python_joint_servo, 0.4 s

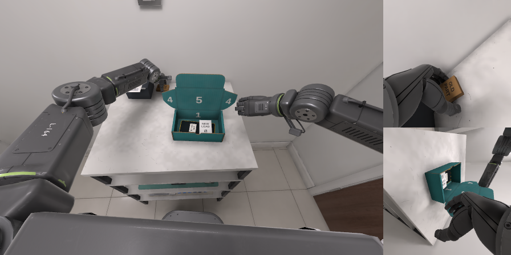R joints 71 71 -75 129 67 -45 -46, 494 -189 976, 71 -11 -70, -1 99 -17, 50, tips 13 8 104, 18 70 105, 3 71 105, -10 71 102, -23 72 92. L joints 81 21 -98 44 70 -41 40, 743 192 863, 5 -4 -100, -100 -5 -5, 61, tips 13 -4 104, 18 -75 105, 3 -79 105, -10 -81 102, -24 -82 89. Torso joints 696. Base. Camera 127 3 1356, 58 3 -81, 6 -100 0
right.servo_j([1.242, 1.234, -1.310, 2.244, 1.177, -0.786, -0.809])
right.gripper.move(0.050)
right.move_thumb(0.013, 0.008, 0.104)
right.move_index(0.018, 0.070, 0.105)
right.move_middle(0.003, 0.071, 0.105)
right.move_ring(-0.010, 0.071, 0.102)
right.move_little(-0.023, 0.072, 0.092)
left.servo_j([1.412, 0.368, -1.711, 0.770, 1.214, -0.709, 0.693])
left.gripper.move(0.061)
left.move_thumb(0.013, -0.004, 0.104)
left.move_index(0.018, -0.075, 0.105)
left.move_middle(0.003, -0.079, 0.105)
left.move_ring(-0.010, -0.081, 0.102)
left.move_little(-0.024, -0.082, 0.089)
torso.move(0.696)
base.move(0.000, 0.000, 0.000)

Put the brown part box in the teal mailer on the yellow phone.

right.move_little(-0.023, 0.073, 0.092)
left.servo_j([1.411, 0.367, -1.711, 0.769, 1.214, -0.707, 0.692])
left.gripper.move(0.043)
left.move_thumb(0.013, -0.014, 0.104)
left.move_index(0.018, -0.066, 0.105)
left.move_middle(0.003, -0.071, 0.105)
left.move_ring(-0.010, -0.075, 0.102)
left.move_little(-0.024, -0.077, 0.091)
